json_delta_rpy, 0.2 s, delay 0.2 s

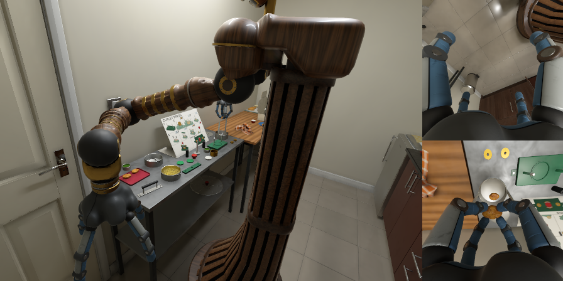R 380 -827 204, -1 0 -100, 88 47 -1, 34, tips 0 -28 178, 26 0 178, 0 25 178, -26 0 178. L 289 586 240, 0 0 -100, 0 -100 0, 195, tips 0 110 179, 110 0 179, 0 -110 179, -110 0 179. Base. Camera -58 900 731, 27 -88 -40, -94 -32 6

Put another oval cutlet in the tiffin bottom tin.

{"right": {"position": {"x": -6.3, "y": 1.4, "z": -33.7}, "rotation": {"roll": 1.8, "pitch": 6.3, "yaw": 0.1}, "grip": 0.16}, "left": {"position": {"x": 0.3, "y": -0.3, "z": 0.1}}}
